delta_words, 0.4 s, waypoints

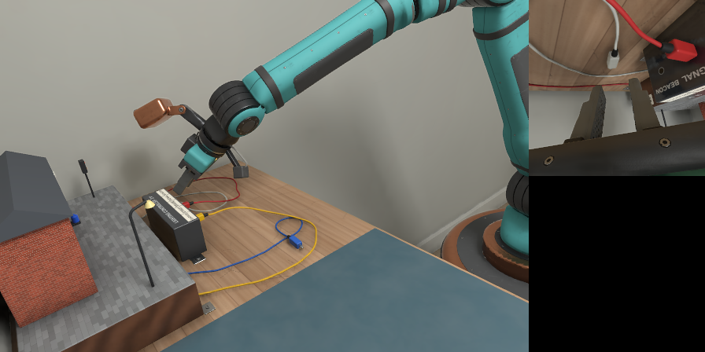R -226 344 766, -66 72 21, -30 0 -95, 28. Base. Camera 403, -6 41 91, 99 14 0

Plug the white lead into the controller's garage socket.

R left 16 down 43 away 6 B500500500
